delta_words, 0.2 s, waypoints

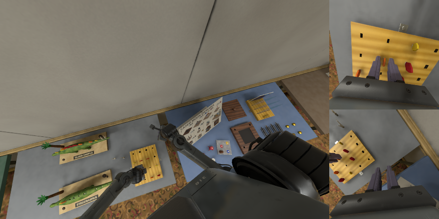R -36 806 117, -29 96 5, 19 0 98, 18. L -172 968 -133, 0 100 0, -29 0 96, 23. Base. Camera 994, 0 93 36, 100 0 0

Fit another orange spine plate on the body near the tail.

R right 0 L left 1 down 1 close 23 B500500500
